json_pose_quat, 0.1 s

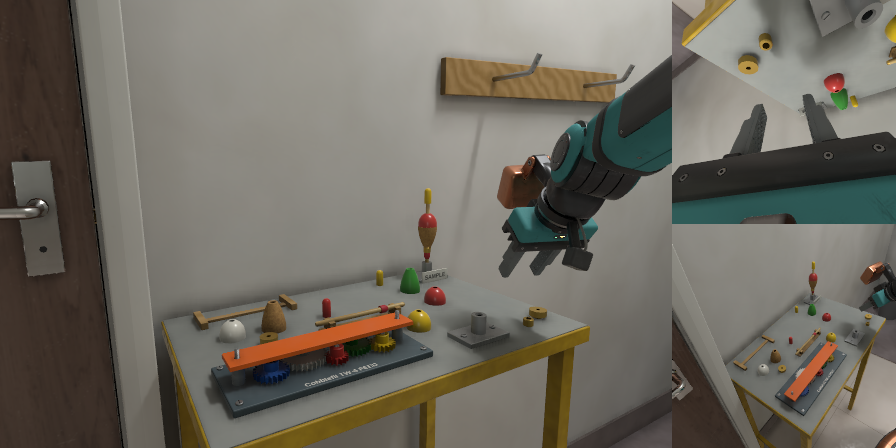R 612 37 92, 61 15 -78, -22 97 1, 44. Camera -78 287 289, 98 7 -17, 6 -100 -2
{"arm": {"position": [0.612, 0.037, 0.092], "rotation": [0.330, -0.105, 0.937, 0.041], "gripper": 0.044}}

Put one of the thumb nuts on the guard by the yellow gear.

{"arm": {"position": [0.629, 0.003, 0.076], "rotation": [0.331, -0.059, 0.942, 0.020]}}
